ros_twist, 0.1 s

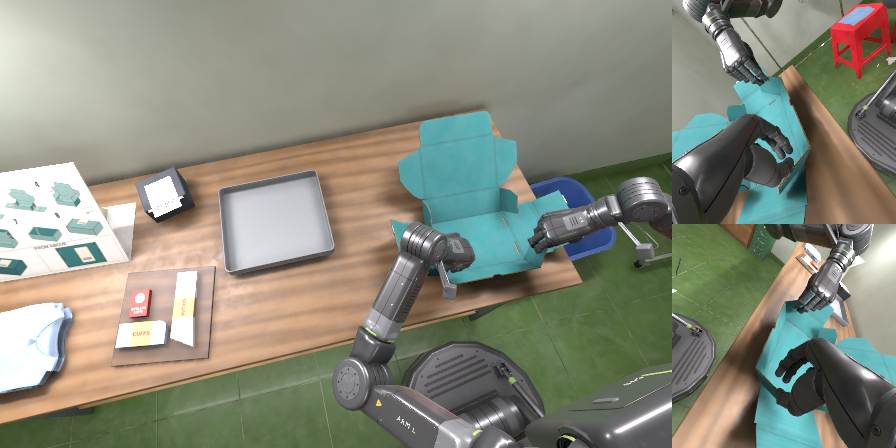R 368 -173 90, 1 -2 -100, 27 96 -2, 12, tips 11 31 123, 23 59 124, 6 57 123, -10 40 62, -21 39 56. L 409 68 76, 0 0 -100, 9 100 0, 3, tips 16 -39 122, 23 -57 124, 6 -57 124, -9 -40 63, -21 -39 57. Base. Camera 245 412 910, 41 -14 -90, -36 -93 -3

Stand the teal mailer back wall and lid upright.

right_twist: {linear: {x: 0.005, y: 0.002, z: -0.005}, angular: {x: -0.03, y: -0.02, z: 0.03}}
right_gripper: {position: 0.000}
right_thumb: {thumb_x: 0.000, thumb_y: 0.000, thumb_z: 0.000}
right_index: {index_x: 0.000, index_y: 0.000, index_z: 0.000}
right_middle: {middle_x: 0.000, middle_y: 0.000, middle_z: 0.000}
right_ring: {ring_x: 0.001, ring_y: -0.001, ring_z: -0.014}
right_little: {little_x: 0.000, little_y: 0.000, little_z: 0.000}
left_twist: {linear: {x: 0.003, y: 0.003, z: -0.002}, angular: {x: 0.00, y: 0.00, z: 0.00}}
left_gripper: {position: 0.005}
left_thumb: {thumb_x: 0.003, thumb_y: -0.036, thumb_z: -0.005}
left_index: {index_x: -0.002, index_y: 0.050, index_z: 0.000}
left_middle: {middle_x: 0.000, middle_y: 0.039, middle_z: -0.002}
left_ring: {ring_x: 0.000, ring_y: 0.000, ring_z: 0.000}
left_little: {little_x: 0.000, little_y: 0.000, little_z: 0.000}
cmd_vel: {linear: {x: 0.000, y: 0.000}, angular: {z: 0.00}}
